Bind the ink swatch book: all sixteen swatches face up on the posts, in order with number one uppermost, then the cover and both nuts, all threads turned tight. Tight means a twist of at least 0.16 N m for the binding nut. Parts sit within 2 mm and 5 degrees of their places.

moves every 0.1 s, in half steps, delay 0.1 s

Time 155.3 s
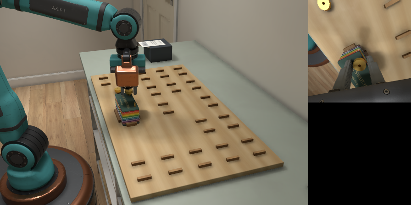C529 R476622483499600499597501523031

R498498500500360498500
R498498499500360500500
R498498499500360500500
R499496499500360500500
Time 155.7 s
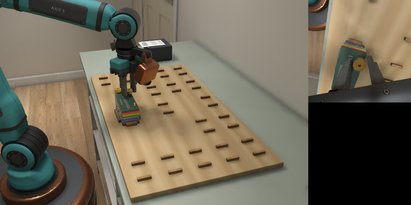C529 R476622482500600499552501585031

R500496500500360500500
R498498501500358500500
R498498500500358500500
R498498500502358500500
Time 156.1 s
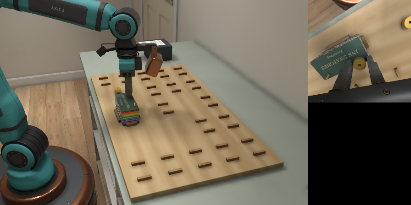C529 R476622482500600499486501599031

R498498500502360500500
R499498502502360501500
R499498502500360500500
R499498501500360500500
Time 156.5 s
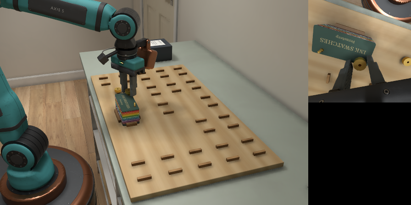C529 R476622483501600500415500552031

R497498499500360500500
R498498501500358500500
R498498500500358500500
R498498500500358500500
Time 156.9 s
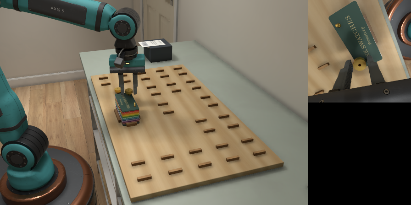C529 R476622483501600500403501476031

R498498500500364500500
R498498499500400500500
R499498502500442500500
hold
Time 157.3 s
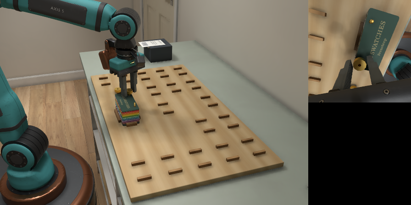C529 R476622483500600501434501425031

R498498501500494500480
hold
hold
hold
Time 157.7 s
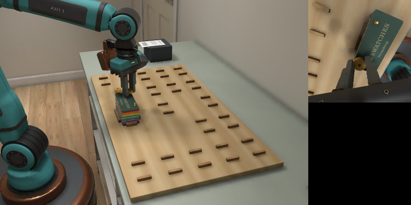C529 R476622483500600501436501423023

R499498498500504500500
R499498498500540500500
R499498498500582500500
R497498500500618500500
R497498500500634500500
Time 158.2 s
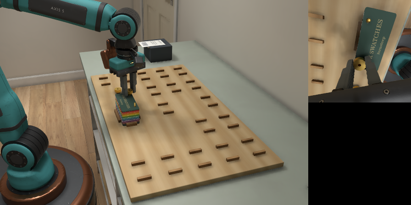C529 R476622483500600501419501441023

R497498501500640500500
R498498499500642500500
R498498500500642500500
R498498500500642500500
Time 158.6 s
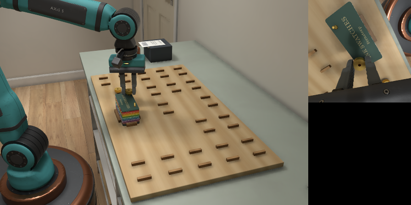C529 R476622482501600500403501524023

R498498500500642500500
R498498501500642500500
R497498500500642500500
R497498500500642500500
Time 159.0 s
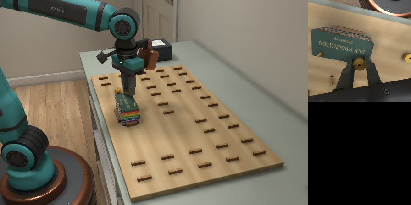C529 R476622482501600499449501586023

R497498501500640500500
R497498501500640500500
R498498500500642500500
R498498500500642500500
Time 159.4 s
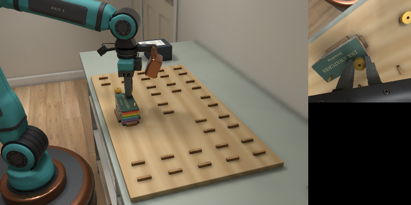C529 R476622482500600499525501597023

R498498500500642500500
R498498501500642500500
R498498501500642500500
R499498501500642500500
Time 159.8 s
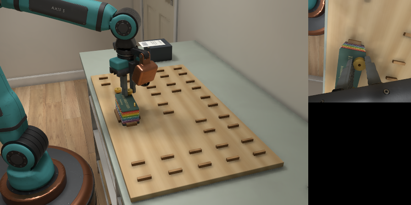C529 R476622482499600499586501550023

R497498501500642500500
R497498501500642500500
R498498500500642500500
R498498500500642500500
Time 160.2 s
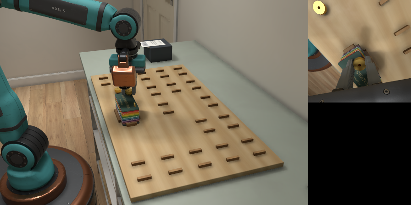C529 R476622482499600500597501474023

R498498501500642500500
R498498501500640500500
R498498501500640500500
R499498502500636500500
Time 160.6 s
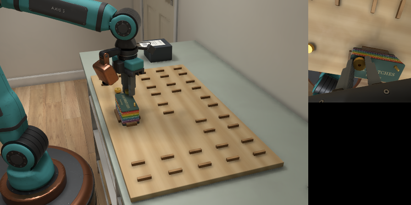C529 R476622483499600500558501419023

R500498500500602500500
R500498500500560500500
hold
R498498500
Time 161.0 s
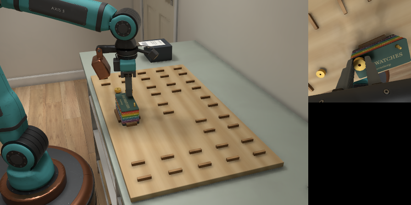C529 R476622483500600501507501400023

hold
hold
R498498500500500500510
R498498500500500500508
hold
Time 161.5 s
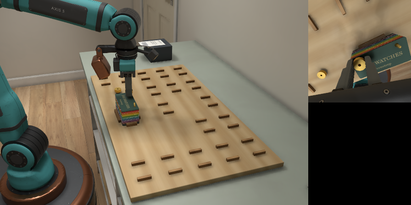C529 R476622483500600501507501400033

hold
R498498500500480500500
R498498500500440500500
R498498500500398500500
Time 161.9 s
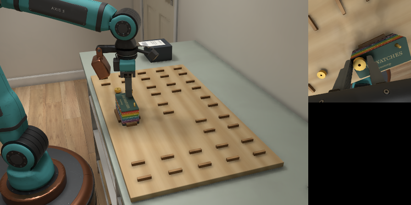C529 R476622483500600501511501401031

R498498500500372500500
R498498499500362500500
R499498502500360500500
R499498502498360499500
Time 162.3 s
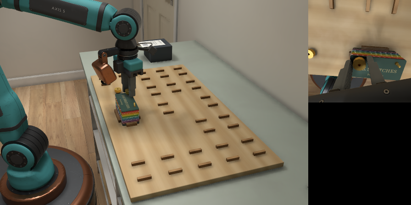C529 R476622482499600500572501430031

R498498501499360498500
R497498499499360498500
R498498499500360500500
R498498500500358500500
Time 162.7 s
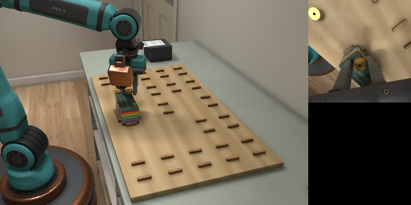C529 R476622483499600499600501501031

R498498500500358500500
R498498499500358500500
R498498499500360500500
R498498499501360498500
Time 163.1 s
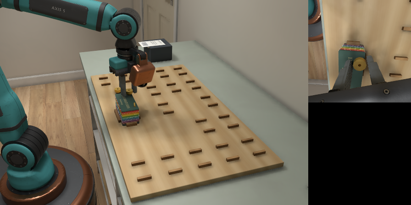C529 R476622482500600499570501572031

R498498501502360499500
R498496501502360499500
R498496501500360500500
R498498500500360500500
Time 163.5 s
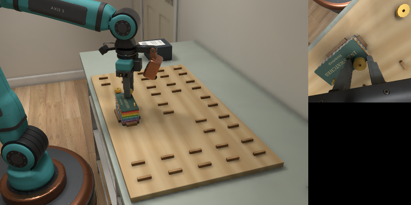C529 R476622483501600499499501600031

R498498500500358500500
R498498499500358500500
R500498500500358500500
R499498502500360500500
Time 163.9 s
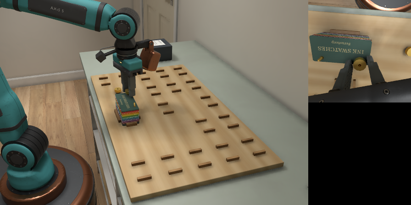C529 R476622482501600500436501577031

R498498501500360500500
R498498501500360500500
R498498501500360500500
R498498500500358502500
